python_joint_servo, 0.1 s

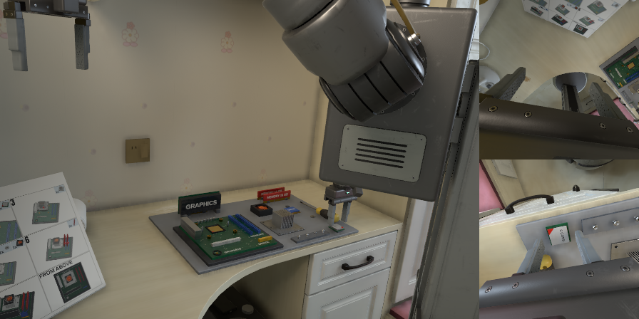R joints 48 84 -113 118 -29 -29 141, 183 -496 811, 0 0 -100, 55 83 -1, 54. L joints 138 25 -133 84 -78 44 137, 555 310 1307, 0 0 -100, 0 -100 0, 110. Torso joints 850. Base. Camera 9 787 1351, 38 -88 -27, -91 -41 7
right.servo_j([0.829, 1.465, -1.977, 2.057, -0.498, -0.512, 2.460])
right.gripper.move(0.054)
left.servo_j([2.415, 0.437, -2.327, 1.469, -1.353, 0.771, 2.393])
left.gripper.move(0.110)
torso.move(0.850)
base.move(0.000, 0.000, 0.000)

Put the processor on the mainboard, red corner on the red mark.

right.servo_j([0.800, 1.433, -1.986, 2.019, -0.452, -0.511, 2.447])
left.servo_j([2.416, 0.438, -2.326, 1.470, -1.353, 0.771, 2.393])
